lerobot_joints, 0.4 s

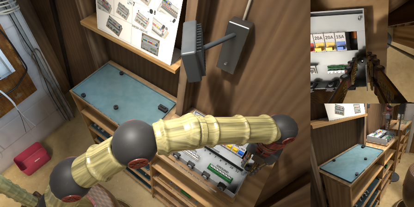R joints 45 28 16 62 0 74 141, 527 -497 105, 0 0 -100, -10 -99 0, 22. Torso joints 14. Base. Camera 65 -386 919, 51 35 -79, 55 -84 -1
{"j1.pos": 45.2, "j2.pos": 27.7, "j3.pos": 15.7, "j4.pos": 62.1, "j5.pos": 0.4, "j6.pos": 74.1, "j7.pos": 140.7, "grip.pos": 17, "t1.pos": 14.2, "forward.pos": 0.0, "left.pos": 0.0, "turn_left.pos": 0.0}

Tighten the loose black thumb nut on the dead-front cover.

{"j1.pos": 45.2, "j2.pos": 27.7, "j3.pos": 15.7, "j4.pos": 62.1, "j5.pos": 0.4, "j6.pos": 74.2, "j7.pos": 140.7, "grip.pos": 28, "t1.pos": 14.2, "forward.pos": 0.0, "left.pos": 0.1, "turn_left.pos": 0.0}
